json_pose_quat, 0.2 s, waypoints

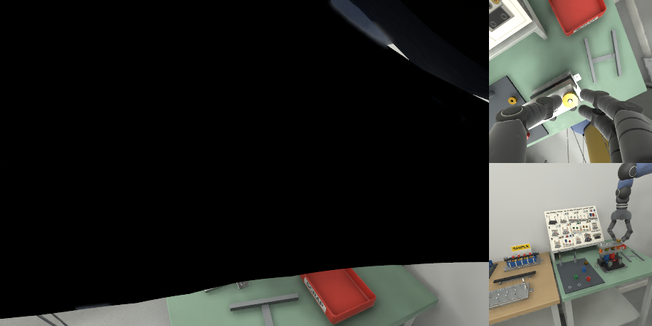R 562 -359 1025, 0 1 -100, -80 -60 0, 28, tips 0 -26 176, 15 25 178, -15 25 178. Camera 284 -696 1435, 57 63 -53, 73 -68 -2
{"arm": {"position": [0.562, -0.359, 1.025], "rotation": [0.004, -0.894, 0.448, 0.004], "gripper": 0.028, "thumb": [0.000, -0.026, 0.176], "index": [0.015, 0.025, 0.178], "middle": [-0.015, 0.025, 0.178]}}

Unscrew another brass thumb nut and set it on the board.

{"arm": {"position": [0.563, -0.359, 1.025], "rotation": [0.005, -0.787, 0.617, 0.004], "index": [0.015, 0.024, 0.178], "middle": [-0.015, 0.024, 0.178]}}
